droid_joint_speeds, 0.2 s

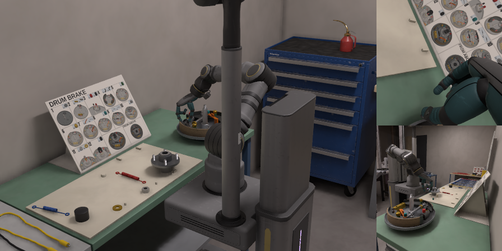R joints 103 51 76 95 -17 54 -63, 414 -262 984, 0 0 -100, 86 51 0, 13, tips 13 21 104, 13 58 105, 6 37 62. Torso joints 548. Base. Camera -655 1144 1689, 55 -74 -38, -81 -59 -3

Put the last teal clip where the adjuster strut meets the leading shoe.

[-0.06, 0.11, 0.08, 0.26, -0.05, 0.08, -0.33, 0.83, 0.000, 0.000, 0.000, 0.000, 0.000, 0.000, 0.000, 0.000, 0.000, 0.000, 0.000, 0.000, 0.00]
